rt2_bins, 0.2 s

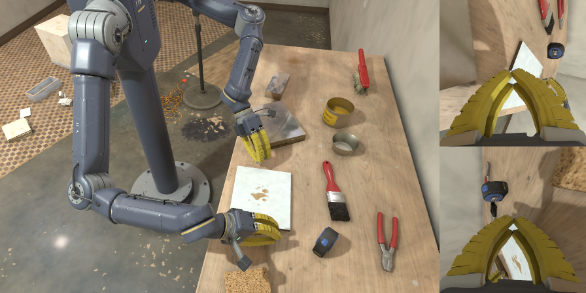R 589 -599 919, 83 23 -51, -49 -14 -86, 0. L 548 -348 916, 47 -58 -67, 41 -52 75, 0. Camera 493 -934 1640, -10 65 -75, 99 14 -1

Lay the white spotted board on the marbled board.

0 128 129 120 128 128 128 255 128 127 121 128 128 128 255
